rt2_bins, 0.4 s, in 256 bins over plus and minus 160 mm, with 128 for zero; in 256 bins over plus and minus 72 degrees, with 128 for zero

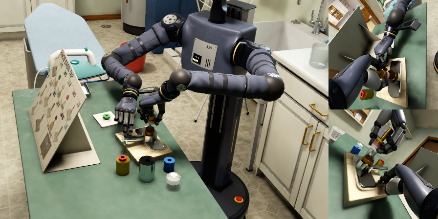R 604 49 35, 41 31 -86, 67 53 52, 0, tips 16 48 121, 24 54 126, 6 51 125, -10 41 63, -21 40 57. L 575 138 118, 0 0 -100, -25 97 0, 22, tips 15 -27 124, 24 -64 125, 6 -65 126, -10 -43 56, -22 -42 51. Camera 1540 1026 919, -66 -57 -50, -68 73 6

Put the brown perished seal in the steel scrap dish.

0 128 128 150 128 128 128 111 128 106 127 127 141 127 128 142 127 128 128 129 128 127 129 135 178 134 128 128 128 236 128 128 128 128 128 128 128 128 128 128 128 128 128 128 128
